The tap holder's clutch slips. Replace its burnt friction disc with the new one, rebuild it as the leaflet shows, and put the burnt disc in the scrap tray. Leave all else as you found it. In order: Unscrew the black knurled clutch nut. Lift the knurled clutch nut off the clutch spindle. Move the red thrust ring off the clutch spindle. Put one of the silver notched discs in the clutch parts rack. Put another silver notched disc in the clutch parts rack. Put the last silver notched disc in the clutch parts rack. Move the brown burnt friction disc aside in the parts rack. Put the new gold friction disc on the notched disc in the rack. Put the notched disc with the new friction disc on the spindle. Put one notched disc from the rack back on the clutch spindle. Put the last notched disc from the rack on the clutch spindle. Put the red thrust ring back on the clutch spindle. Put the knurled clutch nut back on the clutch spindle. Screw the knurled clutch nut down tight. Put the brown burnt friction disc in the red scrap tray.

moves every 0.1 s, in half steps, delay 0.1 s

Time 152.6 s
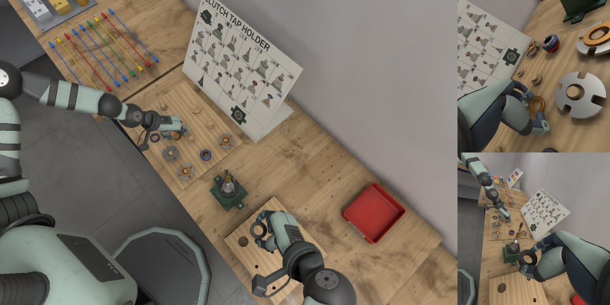C568 R513645267455589504509500600017t513519604i513559605m505538553r492537547e511616177 L450710354501600499406501466018t514483591i515441591m506463556r492466550e372617343

L498482500
L500466498498500500500
L499450494m500499499r500499499
L495450477500508500500
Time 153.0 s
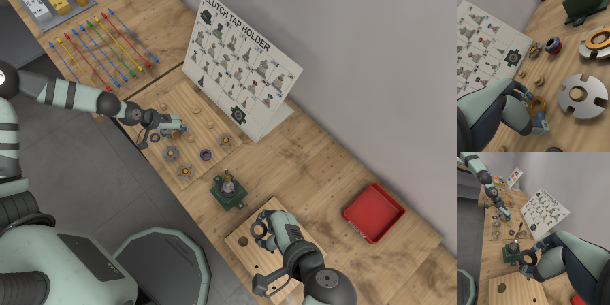C568 R514646267455589504509501600017t513519604i513559605m505538553r492537547e511616177 L450707354501600499406500466018t514482591i514441592m506463554r492465548e371615342

L487462445500518500500
L482480424500526500500
L484498422500526500500
L488512439500520500500
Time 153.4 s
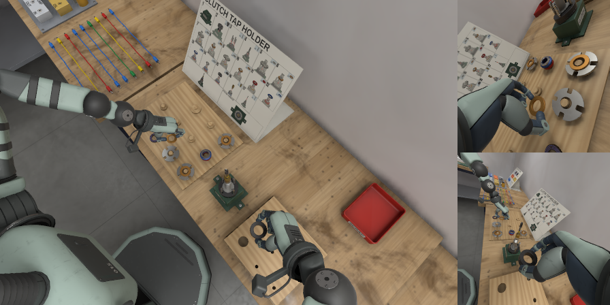C568 R513645267455589504509500600017t513519604i513559605m505538553r492537547e511616177 L448699342501600499402500480018t514482591i514441592m506462553r492465548e366609338

L493524469500510500500
L498524490
L498512499
hold
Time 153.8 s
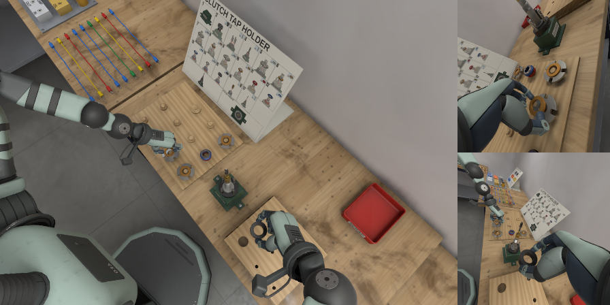C568 R514646267455589504509500600017t513519604i513559605m505538553r492537547e511616177 L447703336500600499401500486018t514482591i514441592m506462553r492465548e367610339

hold
hold
hold
hold
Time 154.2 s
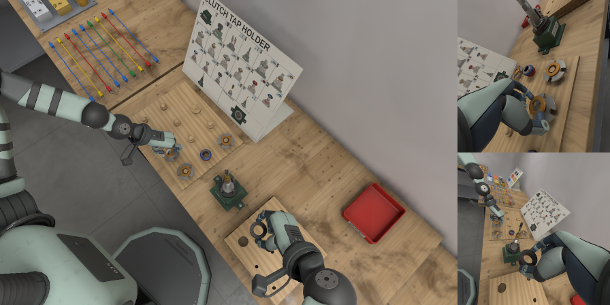C568 R513646267455589504509500600017t513519604i513559605m505538553r492537547e511616177 L447703336500600499401500486018t514482591i514441592m506462553r492465548e367610339

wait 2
L498504500496500499500
L498508500491500498500
L499510502491500498500
L499510502493500497500
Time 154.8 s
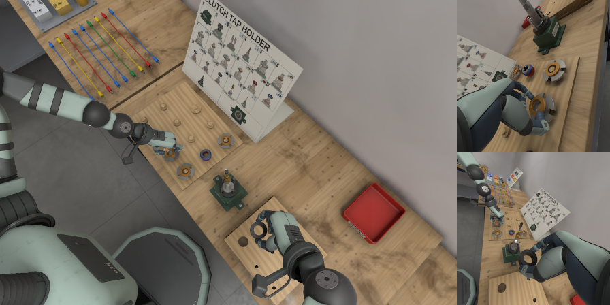C568 R513646267455589504509500600017t513519604i513559605m505538553r492537547e511616177 L447704337501600494401500486018t514482591i514441592m506462553r492465548e367613340

L498510500496500499500
L498510499
hold
hold
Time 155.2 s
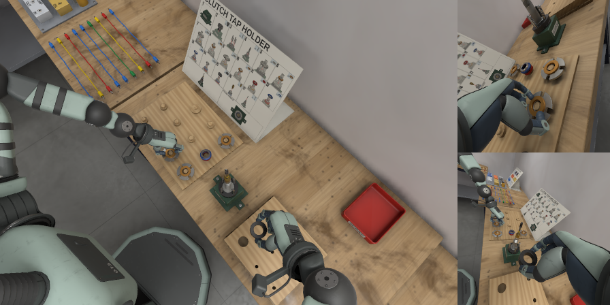C568 R513646267455589504509500600017t513519604i513559605m505538553r492537547e511616177 L447707337502600492401501486018t514482591i514441592m506462553r492465548e367614341

hold
Lt500495499i501506498
Lt500501500i500501500
Li500499500
Lt500501500
Lt500501500i500499500
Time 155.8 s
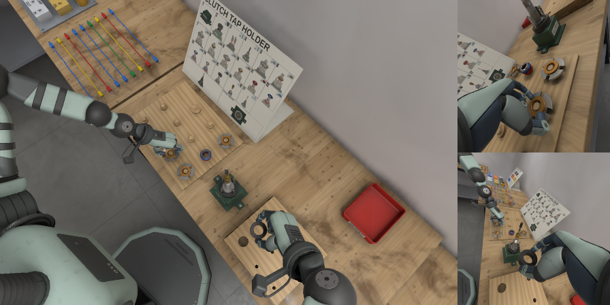C568 R513646267455589504509500600017t513519604i513559605m505538553r492537547e511616177 L447706337502600492401501486020t514483591i514440592m506462553r492465548e367614341

L498500500t500502500i500499500
Lt499505500i499494500
Lt498507499i499491499m500501504r500501504
Lt498505500i499491499m500500505
Li499493499m500500505r500501505
Lt500501500i500499500m500500505r500501504
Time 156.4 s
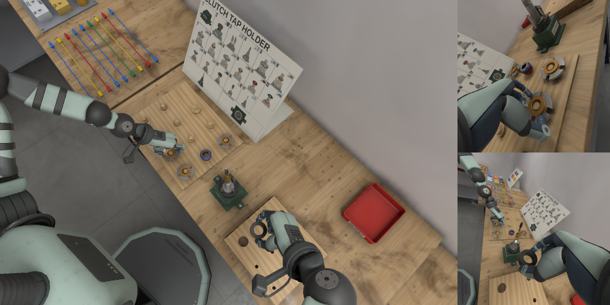C568 R513646267455589504509500600017t513519604i513559605m505538553r492537547e511616177 L447707337502600492401501486031t512490591i513431591m506462557r492466551e367614341

Li500502500r500501503
L498490499498500499500m500501503r500500502
L498470499i500502500
L499462502491500498500t500499500m500501501r500500501e478496495
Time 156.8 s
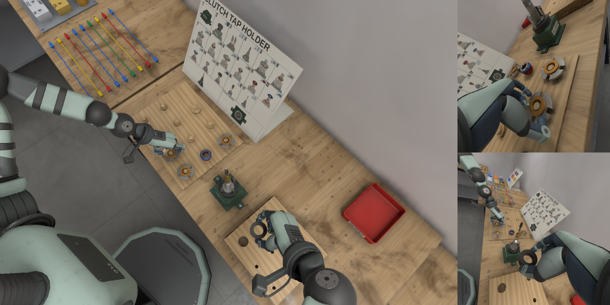C568 R514646267455589504509500600017t513519604i513559605m505538553r492537547e511616177 L447706337502600492401501486031t512490591i513431591m506463561r492466555e366614341

L497472505479500497500
L496486509468500495500
L496494511464500494500
L498498509462500495500
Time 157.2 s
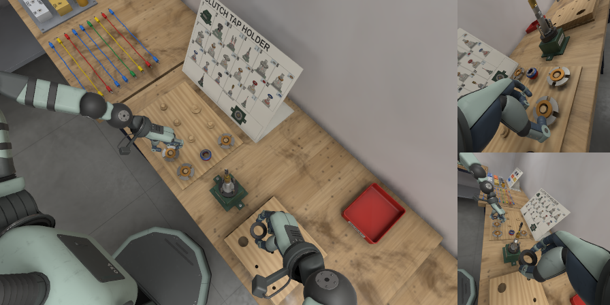C568 R513645267455589504509500600017t513519604i513559605m505538553r492537547e511616177 L447700337504598478401501486029t512490591i513432591m506464562r492466555e361615341

L498500509462500495500
L496502507464500494500
L496502507464500494500
L496502507464500494500
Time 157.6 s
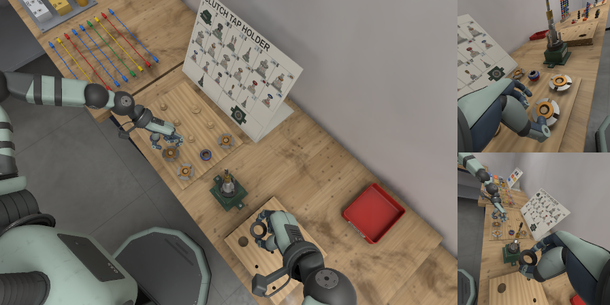C568 R513646267455589504509500600017t513519604i513559605m505538553r492537547e511616177 L447700338508588452401501486029t512489591i513432591m506464562r492466555e359623344

L496502507468500493500
Rt503520495 L497502507474500496500
L497502505481500498500
L498500500489500498500
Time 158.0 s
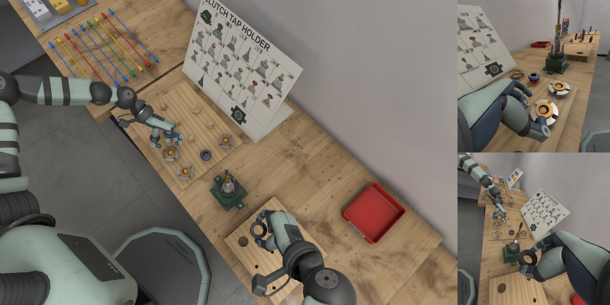C568 R513646267455589504509501600017t513519604i513559605m505538553r492537547e511616177 L446700340511574433401501486029t512489591i513432591m506464562r492466555e358631347

hold
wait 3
L500500498
hold
hold
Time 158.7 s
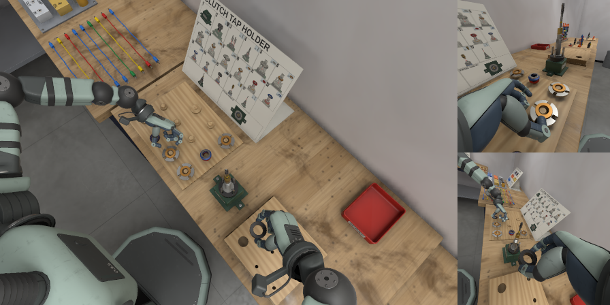C568 R513645267455589504509500600017t514519605i513559605m505538553r492537547e511616177 L446700340511570430401501486029t512489591i513432591m506464562r492466555e358632347

L500498498
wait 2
Lt501500501i500500502
Lt501503506i499495508
Lt503510512i499487513
Lt500517511i500484510
Lt501517506i501488505
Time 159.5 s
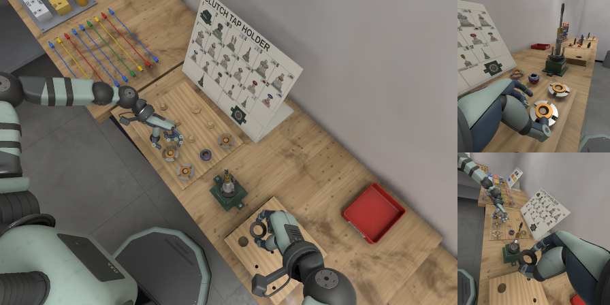C568 R513646267455589504509500600017t514519605i513559605m505538553r492537547e511616177 L447700340511570430401501486036t514493597i512425600m506464562r492466555e358632347

Li501492500
Lt499504500
Lt498502500
hold
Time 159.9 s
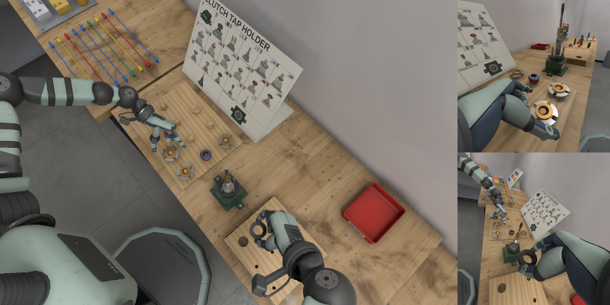C568 R513646267455589504509500600017t514519605i513559605m505538553r492537547e511616177 L447700340511570430401501486059t513510603i513413604m506464562r492466555e358632347

hold
hold
L499508494t500498501i500503501
L500516490500498500500t500496501i500505501
L499520488t500496501i500505501
